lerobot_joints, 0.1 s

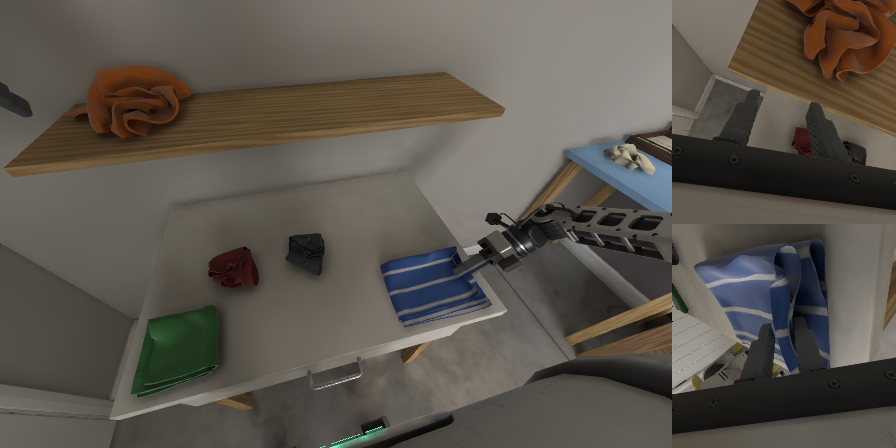R joints 35 76 -74 75 -41 65 -31, 329 -389 828, 0 70 -71, 0 -71 -70, 22. L joints 85 62 -52 114 66 -99 51, 495 310 1223, 64 10 -76, 16 -99 0, 50. Torso joints 474. Base. Head -14 49. Camera 116 -19 1344, 64 -16 -75, -25 -97 0
{"right_j1.pos": 35.4, "right_j2.pos": 76.3, "right_j3.pos": -73.9, "right_j4.pos": 75.1, "right_j5.pos": -41.3, "right_j6.pos": 64.7, "right_j7.pos": -31.1, "right_grip.pos": 20, "left_j1.pos": 85.2, "left_j2.pos": 61.7, "left_j3.pos": -52.1, "left_j4.pos": 113.8, "left_j5.pos": 66.3, "left_j6.pos": -98.8, "left_j7.pos": 50.8, "left_grip.pos": 45, "t1.pos": 473.8, "forward.pos": 0.0, "left.pos": 0.0, "turn_left.pos": 0.0, "pan.pos": -14.2, "tilt.pos": 48.6}

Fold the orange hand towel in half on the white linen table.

{"right_j1.pos": 35.4, "right_j2.pos": 76.4, "right_j3.pos": -73.8, "right_j4.pos": 74.8, "right_j5.pos": -41.2, "right_j6.pos": 65.1, "right_j7.pos": -31.3, "right_grip.pos": 20, "left_j1.pos": 85.2, "left_j2.pos": 61.7, "left_j3.pos": -52.1, "left_j4.pos": 113.8, "left_j5.pos": 66.3, "left_j6.pos": -98.8, "left_j7.pos": 50.8, "left_grip.pos": 45, "t1.pos": 473.8, "forward.pos": 0.0, "left.pos": 0.0, "turn_left.pos": 0.0, "pan.pos": -14.2, "tilt.pos": 48.6}
